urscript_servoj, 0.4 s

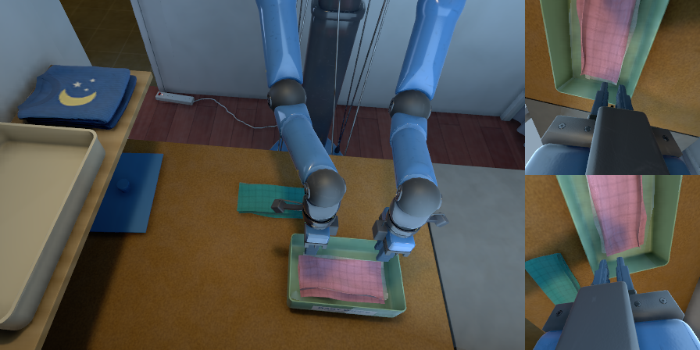R joints -15 39 69 -1 -100 -75, 658 -59 106, 12 2 -99, 99 0 12, 18. L joints -11 37 71 -1 -103 -79, 657 113 106, 11 0 -99, -99 -1 -11, 18. Torso joints 661. Base. Camera 969 -162 862, -55 -4 -83, -9 100 2
servoj([-0.2690, 0.6790, 1.1982, -0.0145, -1.7513, -1.3063]) # right
rq_move(208) # right
servoj([-0.1848, 0.6524, 1.2472, -0.0233, -1.7925, -1.3834]) # left
rq_move(205) # left
set_torso([0.661])
set_base([0.000, 0.000, 0.0000])

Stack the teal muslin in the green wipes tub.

servoj([-0.2149, 0.4729, 1.5998, -0.0202, -1.9249, -1.3589]) # right
rq_move(189) # right
servoj([-0.3000, 0.5300, 1.5070, -0.0366, -1.9317, -1.2914]) # left
rq_move(189) # left
set_base([0.000, 0.000, -0.0005])
